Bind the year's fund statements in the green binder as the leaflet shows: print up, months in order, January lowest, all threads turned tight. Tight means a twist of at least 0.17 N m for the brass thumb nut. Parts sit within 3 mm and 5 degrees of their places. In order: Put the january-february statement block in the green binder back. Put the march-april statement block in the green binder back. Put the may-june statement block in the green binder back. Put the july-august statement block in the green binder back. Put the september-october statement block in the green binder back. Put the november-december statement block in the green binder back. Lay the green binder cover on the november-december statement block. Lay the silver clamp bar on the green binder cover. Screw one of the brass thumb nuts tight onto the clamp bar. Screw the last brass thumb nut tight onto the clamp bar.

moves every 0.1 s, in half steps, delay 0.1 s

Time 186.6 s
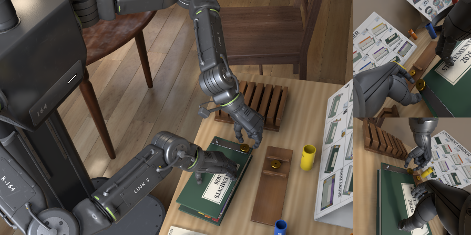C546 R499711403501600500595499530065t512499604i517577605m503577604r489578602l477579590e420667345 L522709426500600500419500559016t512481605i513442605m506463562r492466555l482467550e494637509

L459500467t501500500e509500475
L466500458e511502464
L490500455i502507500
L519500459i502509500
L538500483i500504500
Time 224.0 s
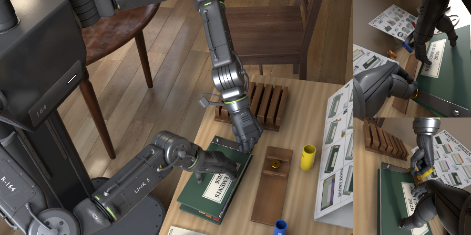C546 R499711403500600500595500530064t513502604i517578605m504579604r489578602l477579590e420667346 L520709421500600500460500592000t520457599i514454603m505462552r492464547l481465543e497626505

Li504521489
L500500500500500500500t496490495i504522489
hold
Lt496489494i504522488
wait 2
L500500500500500500500t497489493i504521489
Lt497490493i504520489
hold
Lt497490493
Lt498491493i503518490
L503502506t497496496i502513494m500500501r500500501l500501501
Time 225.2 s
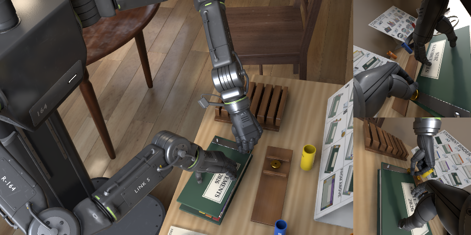C546 R499711403500600500595499530064t513501604i517577605m504579604r489578602l477579590e420667345 L519709421500600499461501592000t520459599i514457604m505462552r492464547l481465543e497626504

L506502513502498500500t495511502i499496501m500500503r500502503l501501503
L506502513502496500500t493522503i496481504m500500507r500501505l500501504
Lt493524503i495476503m500501508r500501507l501502505
L505504507t492526505i496481501m500501507
Lt490524505i498492500m500501503
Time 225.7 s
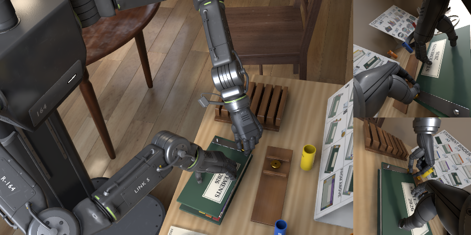C546 R499711403500600500595500530064t513502604i517578605m504579604r489578602l477579590e420667346 L520708421500600499460501592004t521469598i513441607m505463559r492466552l482466547e496626505

Lt495509502i499499500m500500501l500500501
Lt499500501r500500501l500500501
Lt501496501
Lt501496501
hold
